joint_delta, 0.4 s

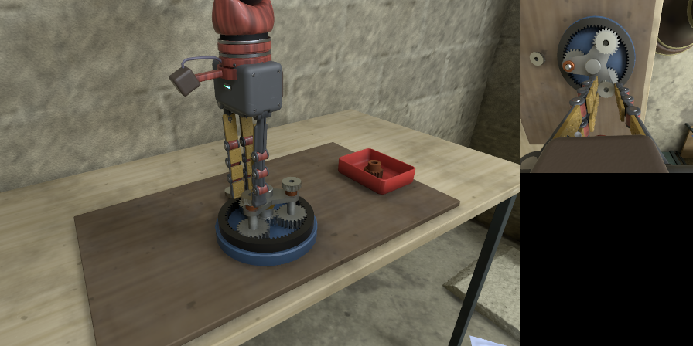R joints 7 17 38 92 0 33 113, 567 -60 121, 0 0 -100, -87 49 0, 27. Torso joints 261. Base. Camera 349 308 367, 43 -78 -46, -88 -47 -3

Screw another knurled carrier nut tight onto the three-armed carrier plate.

R500500499499499502602492
